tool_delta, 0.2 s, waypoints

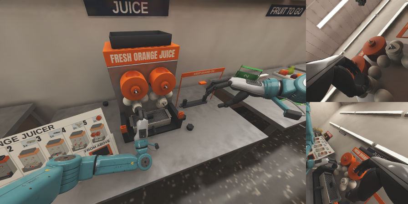R 248 252 329, -50 82 28, -71 -58 40, 57, tips 16 11 124, 24 82 125, 6 83 125. L -71 394 388, -30 0 95, -16 99 -5, 37, tips 15 -20 124, 23 -71 125, 6 -72 125. Base. Head 3 39. Camera 594, 0 63 77, 100 0 0

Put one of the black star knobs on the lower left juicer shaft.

R500500500501499501501t500500500i500500500m500501500 L500500505500500570485t502473493i499512497m500512496 B500500500 E499500
